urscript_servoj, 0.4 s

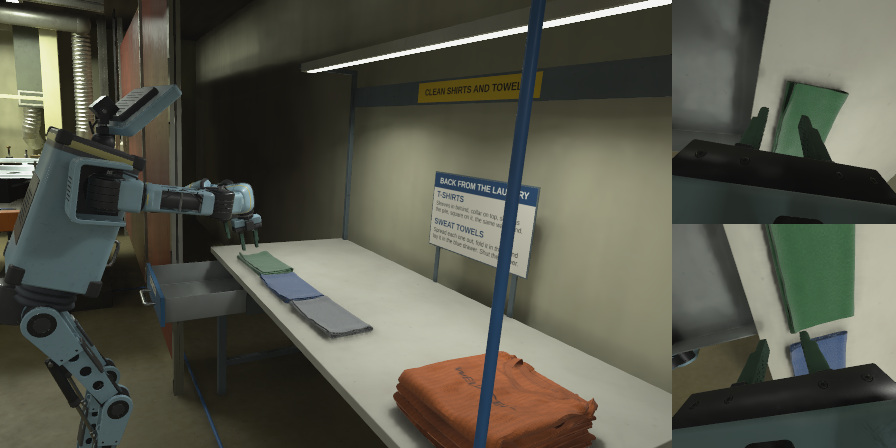R joints 102 4 -88 61 -107 82 -27, 606 -8 925, 17 -1 -98, 98 -10 17, 44. L joints 83 24 -53 74 -127 95 -60, 628 202 928, 19 -1 -98, 98 -10 19, 43. Torso joints 458. Base. Camera -191 -1680 1404, 58 79 -20, 81 -58 6
servoj([1.7774, 0.0717, -1.5299, 1.0609, -1.8651, 1.4396, -0.4701]) # right
rq_move(154) # right
servoj([1.4554, 0.4227, -0.9323, 1.2836, -2.2224, 1.6666, -1.0388]) # left
rq_move(156) # left
set_torso([0.458])
set_base([0.000, 0.000, 0.0000])

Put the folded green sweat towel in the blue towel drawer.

servoj([1.8587, 0.1002, -1.5334, 1.1411, -1.8650, 1.4549, -0.4203]) # right
servoj([1.6040, 0.4999, -1.0911, 1.3570, -2.0887, 1.6100, -0.9481]) # left
set_torso([0.420])
